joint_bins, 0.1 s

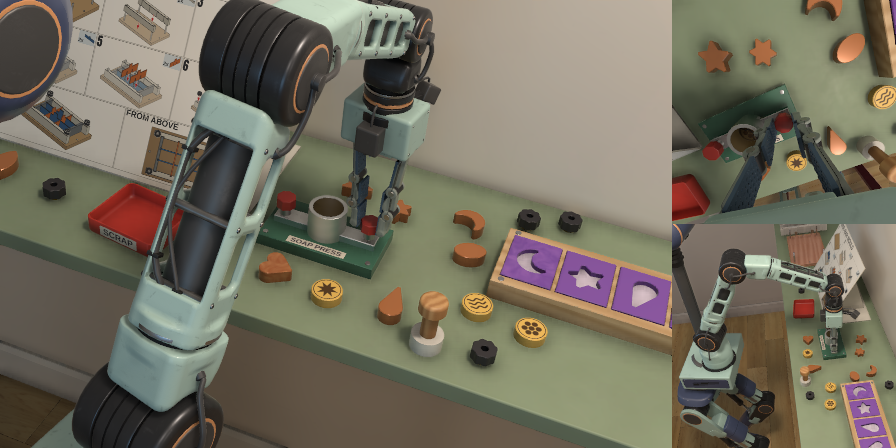R joints 5 21 11 93 -4 66 5, 522 24 999, 0 0 -100, 3 -100 0, 27. Torso joints 293. Camera -412 -400 1794, 70 36 -62, 51 -85 9

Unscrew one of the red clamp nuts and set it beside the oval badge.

136 130 139 127 123 130 85 0 128
